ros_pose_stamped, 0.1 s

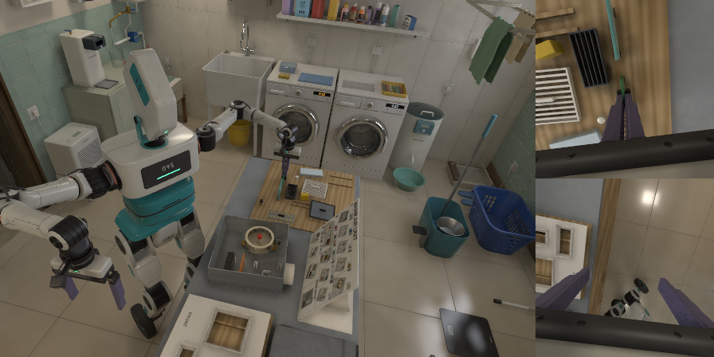R 449 -409 270, 0 0 -100, -82 -58 0, 128. L 218 611 65, -1 1 -100, -84 -54 0, 3. Base. Camera 1095 -477 1105, -53 58 -61, 70 71 7
right_pose: {position: {x: 0.4494, y: -0.4093, z: 0.2697}, orientation: {x: 0.888, y: -0.459, z: 0.002, w: 0.002}}
right_gripper: {position: 0.1280}
left_pose: {position: {x: 0.2179, y: 0.6110, z: 0.0648}, orientation: {x: -0.877, y: 0.481, z: 0.004, w: 0.001}}
left_gripper: {position: 0.0027}
base: {forward: 0.0000, left: 0.0000, turn_left: 0.000}

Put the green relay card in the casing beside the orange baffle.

right_pose: {position: {x: 0.4494, y: -0.4092, z: 0.2697}, orientation: {x: 0.888, y: -0.459, z: 0.002, w: 0.002}}
left_pose: {position: {x: 0.2179, y: 0.6110, z: 0.0698}, orientation: {x: -0.877, y: 0.481, z: 0.004, w: 0.001}}
left_gripper: {position: 0.0000}
